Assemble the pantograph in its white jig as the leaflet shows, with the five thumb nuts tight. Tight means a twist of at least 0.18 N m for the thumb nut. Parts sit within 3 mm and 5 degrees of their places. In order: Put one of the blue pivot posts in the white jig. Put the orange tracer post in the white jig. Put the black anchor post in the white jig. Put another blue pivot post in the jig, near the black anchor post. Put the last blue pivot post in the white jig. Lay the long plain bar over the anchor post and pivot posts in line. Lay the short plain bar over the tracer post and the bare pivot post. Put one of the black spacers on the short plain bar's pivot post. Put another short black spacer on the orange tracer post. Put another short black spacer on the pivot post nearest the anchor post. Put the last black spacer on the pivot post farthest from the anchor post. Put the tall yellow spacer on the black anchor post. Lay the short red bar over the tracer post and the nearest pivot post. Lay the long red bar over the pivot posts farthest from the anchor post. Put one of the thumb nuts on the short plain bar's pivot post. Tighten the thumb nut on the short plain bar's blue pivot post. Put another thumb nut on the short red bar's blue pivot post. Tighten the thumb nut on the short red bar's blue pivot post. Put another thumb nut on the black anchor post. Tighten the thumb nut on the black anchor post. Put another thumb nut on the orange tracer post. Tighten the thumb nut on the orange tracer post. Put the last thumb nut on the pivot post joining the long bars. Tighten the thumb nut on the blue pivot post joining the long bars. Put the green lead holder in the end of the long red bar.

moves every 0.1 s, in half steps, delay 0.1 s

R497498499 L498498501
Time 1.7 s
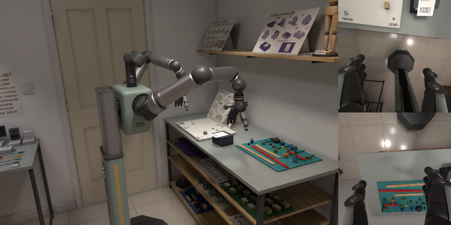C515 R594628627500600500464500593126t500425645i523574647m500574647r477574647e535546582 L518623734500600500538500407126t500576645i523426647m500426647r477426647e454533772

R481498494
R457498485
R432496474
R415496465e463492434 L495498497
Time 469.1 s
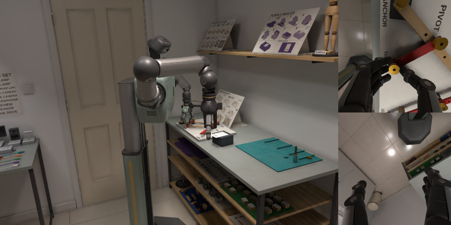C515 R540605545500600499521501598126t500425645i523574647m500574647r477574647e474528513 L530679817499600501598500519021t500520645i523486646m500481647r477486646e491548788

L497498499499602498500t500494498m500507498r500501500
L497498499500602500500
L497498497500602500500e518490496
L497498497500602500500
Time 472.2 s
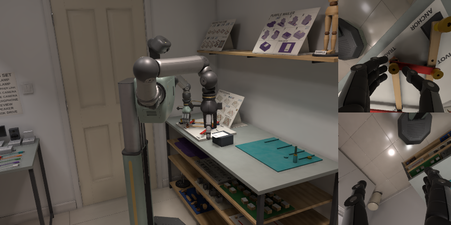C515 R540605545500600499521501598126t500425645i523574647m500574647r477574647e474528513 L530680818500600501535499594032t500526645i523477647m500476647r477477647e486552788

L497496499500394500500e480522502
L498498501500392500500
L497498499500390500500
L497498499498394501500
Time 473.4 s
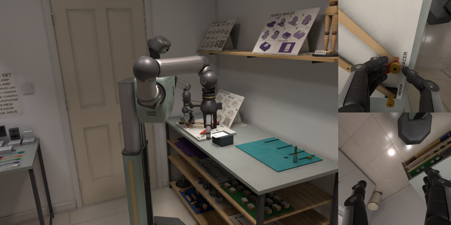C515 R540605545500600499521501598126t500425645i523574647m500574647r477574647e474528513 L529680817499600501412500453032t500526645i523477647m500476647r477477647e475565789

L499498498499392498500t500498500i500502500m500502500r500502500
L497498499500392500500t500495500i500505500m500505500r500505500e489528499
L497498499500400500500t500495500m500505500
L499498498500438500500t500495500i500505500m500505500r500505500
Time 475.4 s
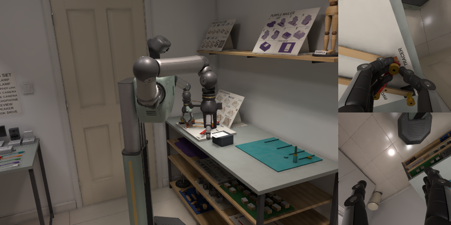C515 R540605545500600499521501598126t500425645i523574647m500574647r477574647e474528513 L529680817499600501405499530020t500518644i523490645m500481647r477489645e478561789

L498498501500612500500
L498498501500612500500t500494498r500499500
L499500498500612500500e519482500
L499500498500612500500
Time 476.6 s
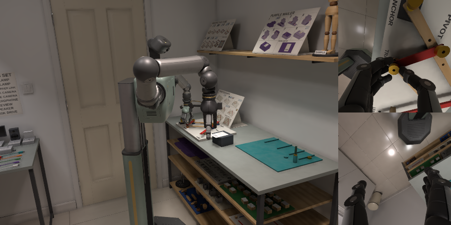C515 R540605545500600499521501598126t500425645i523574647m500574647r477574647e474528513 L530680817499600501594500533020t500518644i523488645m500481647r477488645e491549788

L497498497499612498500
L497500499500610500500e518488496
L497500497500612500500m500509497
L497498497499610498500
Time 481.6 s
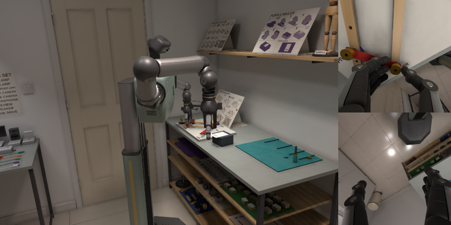C515 R540605545500600499521501598126t500425645i523574647m500574647r477574647e474528513 L530680817500600501485501401024t500522645i523480647m500481647r477480647e472573788

Lt500496499i500501500m500502499r500501500
Lt500493497i500502499m500504498r500502499
L500498500500508500500t500489496i500504498m500506498r500504498e500508500
L497498499500546500500
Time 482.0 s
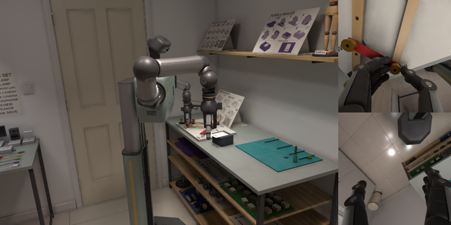C515 R540605545500600499521501598126t500425645i523574647m500574647r477574647e474528513 L530680817499600501488501401021t500521645i523482646m500482647r477482646e472574788

L497498499500586500500t500489496i500504499m500507498r500505499
L498498501500608500500m500508498
L498498501499612498500i500503500m500509497
L498498501499610498500t500490497m500510497e509478501
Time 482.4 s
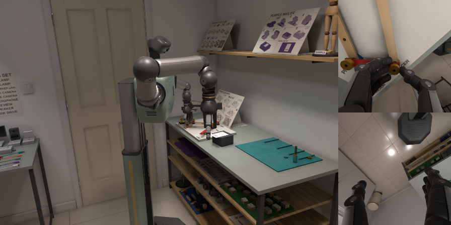C515 R539605545500600499521501598126t500425645i523574647m500574647r477574647e474528513 L530680817499600500439500421020t500518644i523486645m500481647r477486645e474570788

L498498501500610500500r500501500
L500498500500610500500i500501500
L500498500500612500500t500489497i500501500r500501500
L500498500499612498500m500511497e517476501
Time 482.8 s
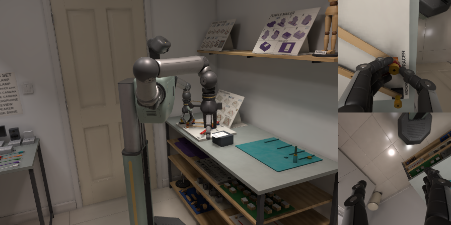C515 R539605545500600499521501598126t500425645i523574647m500574647r477574647e474528513 L529680817499600500400499501019t500518644i523488645m500481647r477488645e478562789

L498498501499610498500t500490497
L500498500502610499500t500492497m500510497e513482500
L500500500502610499500t500494497i500499500m500509497r500499500
L500500500500610500500t500495498i500498501m500508498r500498501
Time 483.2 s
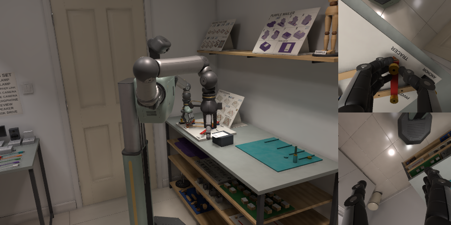C515 R540605545500600499521501598126t500425645i523574647m500574647r477574647e474528513 L529680817499600501434499575020t500518645i523489645m500481647r477488645e481558789

L500498500500610500500m500507498
L499498498500610500500m500509498
L499500498500612500500e516484499
L499500498499610498500
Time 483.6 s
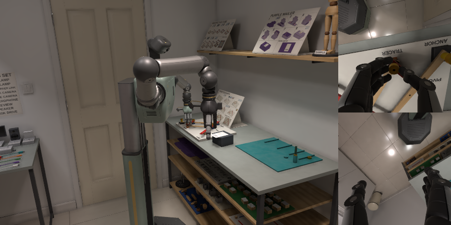C515 R540605545500600499521501598126t500425645i523574647m500574647r477574647e474528513 L530680818499600501510500599020t500518644i523487646m500481647r477487646e486554789

L499498498499610498500
L497500499502612499500
L499500498502612499500e516486497
L497500499499612498500t500496499m500508498
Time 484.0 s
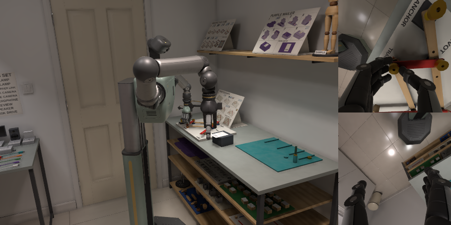C515 R540605545500600499521501598126t500425645i523574647m500574647r477574647e474528513 L530680817499600501581500559020t500518644i523487646m500481647r477487646e490550788

L497498499499610498500
L497500499500610500500m500509497
L497500499502612499500
L497500499499610498500e516488497
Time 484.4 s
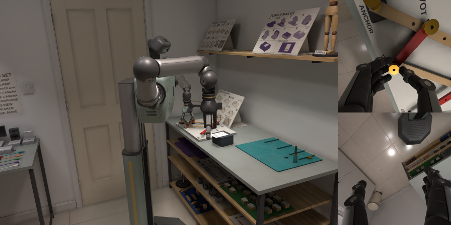C515 R539605545500600499521501598126t500425645i523574647m500574647r477574647e474528513 L530680817499600501600501491020t500518645i523487646m500481647r477487646e494547787

L497500499499612498500m500507498
L497500499499612498500i500499500
L497500499500602500500t500497499m500506498
L497500499500564500500t500499500i500499500m500502500
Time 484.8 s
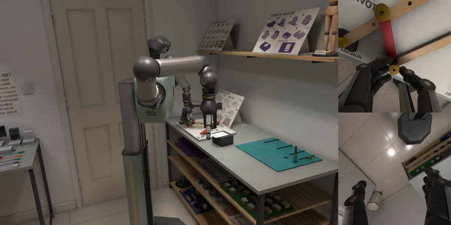C515 R539605545500600499521501598126t500425645i523574647m500574647r477574647e474528513 L530680817500600501553501415020t500519645i523487646m500481647r477487646e500544786

Lt500501500i500501500m500499500
L497498499499504498500i500499500r500499500
Lt500501500m500499500r500498500
Lt500501500i500498500
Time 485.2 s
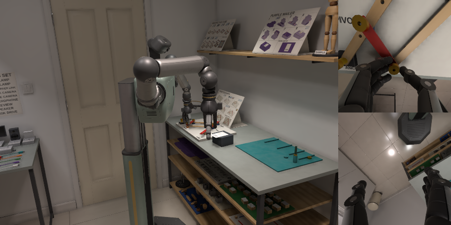C515 R540605545500600499521501598126t500425645i523574647m500574647r477574647e474528513 L530680817500600500535500406023t500520645i523486646m500479647r477486646e500543786

Lt500503500i500496500m500497500r500496500
Lt500506500i500492501m500495500r500492501
Li500492501m500496500r500492501
Lm500498499
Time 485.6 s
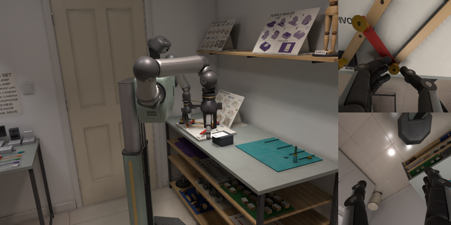C515 R540605545500600499521501598126t500425645i523574647m500574647r477574647e474528513 L530680817500600500535500406029t500523645i523481646m500476647r477481646e500543786

Lm500500499
Li500498500r500498500
hold
hold
L498498501500454500500e484508503
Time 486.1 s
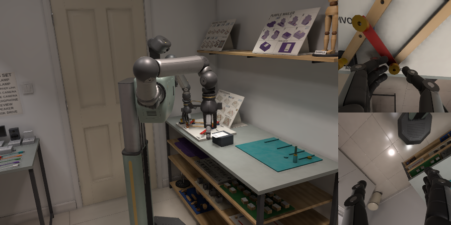C515 R540605545500600499521501598126t500425645i523574647m500574647r477574647e474528513 L530680817500600500535500406033t500526645i523476647m500476647r477476647e500543786

L498498501501408502500
L500498500500390500500
L497498499500388500500
L498498501501390502500e477516506
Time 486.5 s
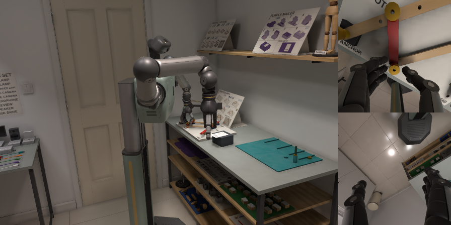C515 R539605545500600499521501598126t500425645i523574647m500574647r477574647e474528513 L530680817500600500590500455033t500526645i523476647m500476646r477476647e495546787

L500498500501390502500
L499500498500390500500
L498498501500390500500
L498496501500388500500e478518503
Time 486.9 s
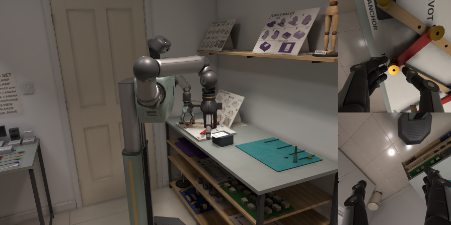C515 R540605545500600499521501598126t500425645i523574647m500574647r477574647e474528513 L530680817500600501593500536033t500526645i523476647m500476646r477476647e491549788

L496498501501390502500
L498498501500390500500
L497498499500388500500e482520504
L497498499500388500500
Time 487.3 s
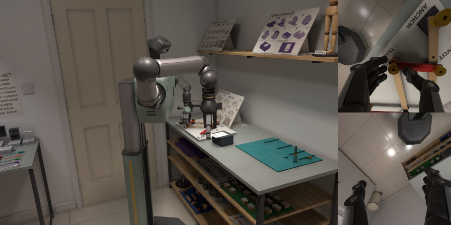C515 R540605545500600499521501598126t500425645i523574647m500574647r477574647e474528513 L530680818500600501546500589033t500526645i523476647m500476646r477476647e488552788

L497498499500390500500
L497498499498390501500e482522502
L497498499498390501500
L497498499500390500500
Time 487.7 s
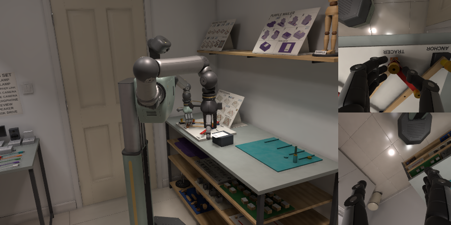C515 R540605545500600499521501598126t500425645i523574647m500574647r477574647e474528513 L530680818500600500456500590033t500526645i523476647m500476646r477476647e482557789

L496498499501390502500e479524501
L497498499500390500500
L499498498500388500500
L497498499500388500500
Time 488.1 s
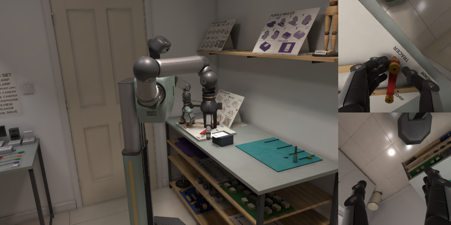C515 R540605545500600499521501598126t500425645i523574647m500574647r477574647e474528513 L530680817500600501404500528033t500526645i523476647m500476646r477476647e478562789

L497498499500390500500e483524499
L497496499500390500500
L499498498500388500500e485526499
L499498498500390500500
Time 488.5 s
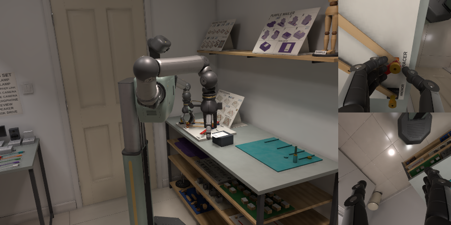C515 R540605545500600499521501598126t500425645i523574647m500574647r477574647e474528513 L530680817500600501415500448033t500526645i523476647m500476646r477476647e475567789

L499498498500390500500t500498500i500502500m500502500r500502500e487530498
L497498499499388498500t500495500i500505500m500505500r500505500
L498498501499398498500
L498498501500436500500t500495500i500505500m500505500r500505500
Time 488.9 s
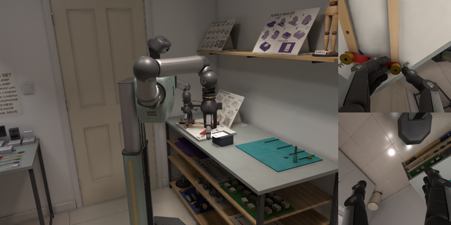C515 R540605545500600499521501598126t500425645i523574647m500574647r477574647e474528513 L530680817500600501478501402027t500523645i523479647m500479647r477480647e472573788

L500498500500476500500t500499500i500505500m500505500r500505500
L499498498t500496499i500501500m500501500r500501500
Lt500492497i500502499m500502499r500502499
L497498499500500500500t500489496i500503498m500503498r500503498
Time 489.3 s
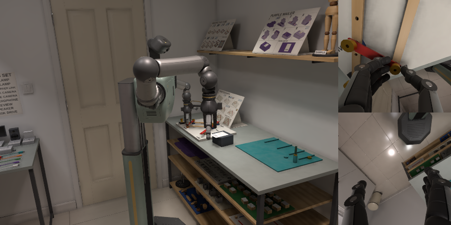C515 R540605545500600499521501598126t500425645i523574647m500574647r477574647e474528513 L530680817500600501489501401023t500522645i523483647m500481647r477483647e472573788

Lm500505498
Lt500489496i500504499m500507498r500504499
Lm500509498
L498498501500502500500
